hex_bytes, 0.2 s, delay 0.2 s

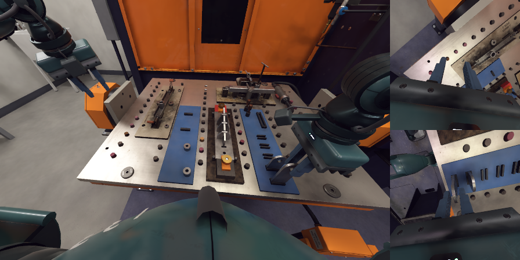R 239 285 159, -1 100 0, 9 0 100, 19. L -303 196 375, 3 96 27, 81 -18 56, 38. Base. Head 5 45. Camera 383, 0 71 71, 100 0 0

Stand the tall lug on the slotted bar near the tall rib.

7FC7FF8017F48017F3FF1800800800800800800A7E800800800800800
